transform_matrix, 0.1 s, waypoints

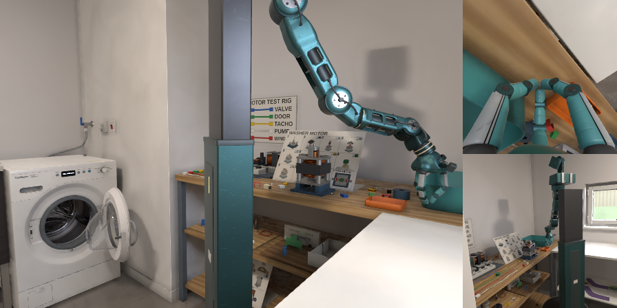R 536 -135 50, 0 0 -100, -76 65 0, 6, tips 0 -12 152, 9 5 152, -10 6 152. Base. Camera -331 -888 296, 25 96 -10, 97 -25 0
matrix: -0.648 -0.762 0.001 0.536 -0.762 0.648 -0.003 -0.135 0.002 -0.003 -1.000 0.050; gripper: 0.006; thumb: 0.000 -0.012 0.152; index: 0.009 0.005 0.152; middle: -0.010 0.006 0.152
base: 0.000 0.000 0.000

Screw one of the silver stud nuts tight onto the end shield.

matrix: -0.652 -0.758 -0.003 0.529 -0.758 0.652 0.003 -0.133 -0.001 0.004 -1.000 0.083; gripper: 0.000; thumb: 0.000 -0.006 0.150; index: 0.002 0.001 0.148; middle: -0.002 0.001 0.148
